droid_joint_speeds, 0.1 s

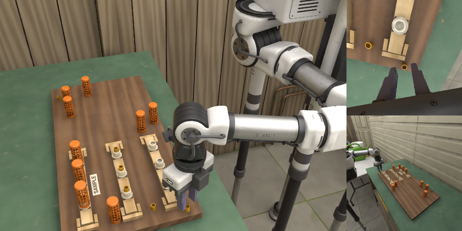R joints -107 88 88 125 91 93 44, 524 276 61, 0 0 -100, -89 -46 0, 27. Torso joints 637. Base. Camera 708 753 702, -24 -75 -62, -95 30 0

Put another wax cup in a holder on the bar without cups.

[0.00, -0.05, 0.10, -0.01, 0.09, -0.06, 0.01, 0.76, 0.000, 0.000, 0.000, 0.00]
